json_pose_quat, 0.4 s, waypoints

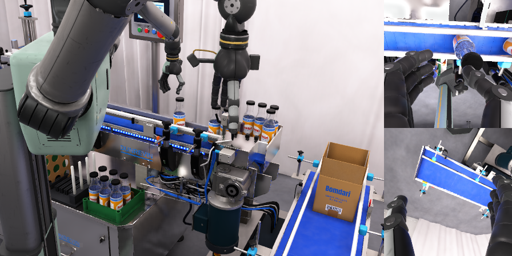R 447 -191 839, 0 0 -100, 0 100 0, 126, tips 0 -75 145, 23 74 147, 0 74 147, -23 74 147. L 331 777 572, 0 4 -100, 85 -52 -2, 46, tips 0 32 145, 23 -31 146, 0 -31 146, -23 -30 147. Base. Camera 312 -973 1146, 6 91 -40, 100 -5 4
{"right": {"position": [0.447, -0.191, 0.839], "rotation": [0.000, 0.000, 1.000, 0.002], "gripper": 0.126, "thumb": [0.000, -0.075, 0.145], "index": [0.023, 0.074, 0.147], "middle": [0.000, 0.074, 0.147], "ring": [-0.023, 0.074, 0.147]}, "left": {"position": [0.331, 0.777, 0.572], "rotation": [0.016, -0.873, -0.488, -0.011], "gripper": 0.046, "thumb": [0.000, 0.032, 0.145], "index": [0.023, -0.031, 0.146], "middle": [0.000, -0.031, 0.146], "ring": [-0.023, -0.030, 0.147]}, "base": [0.000, 0.000, 0.000]}

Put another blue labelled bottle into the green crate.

{"right": {"position": [0.447, -0.190, 0.839], "rotation": [0.001, 0.000, 1.000, 0.003]}, "left": {"position": [0.331, 0.778, 0.571], "rotation": [0.015, -0.873, -0.488, -0.011], "gripper": 0.045, "ring": [-0.023, -0.031, 0.147]}, "base": [0.063, -0.030, 0.032]}
